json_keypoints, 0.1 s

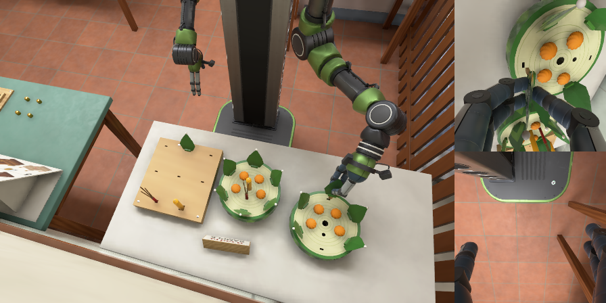R 33 -225 742, -1 0 -100, 100 10 -1, 126, tips 0 -75 146, 12 74 147, -12 74 147. L 475 359 920, 31 -24 -92, 94 -5 33, 0, tips 0 9 145, 12 -8 146, -12 -8 146. Base. Camera 774 187 1713, -39 -19 -90, -25 96 -9
{"right": {"points": [34.1, -224.9, 861.9, -39.8, -232.3, 742.6, 105.6, -217.9, 741.2], "thumb": [0.0, -74.9, 145.6], "index": [11.5, 73.7, 146.7], "middle": [-11.5, 73.7, 146.7]}, "left": {"points": [437.8, 388.1, 1030.6, 484.4, 358.4, 923.6, 465.5, 359.5, 917.0], "thumb": [0.0, 9.0, 144.9], "index": [11.5, -8.4, 146.0], "middle": [-11.5, -7.6, 146.4]}, "base": [0.0, 0.0, 0.000]}

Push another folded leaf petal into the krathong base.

{"right": {"index": [11.5, 73.6, 146.8], "middle": [-11.5, 73.6, 146.8]}, "left": {"points": [438.6, 387.7, 1021.7, 484.1, 357.7, 914.3, 464.7, 358.8, 907.7], "thumb": [0.0, -15.0, 130.9], "index": [11.5, 12.1, 135.6], "middle": [-11.5, 15.4, 133.4]}, "base": [-0.1, 0.0, 0.000]}
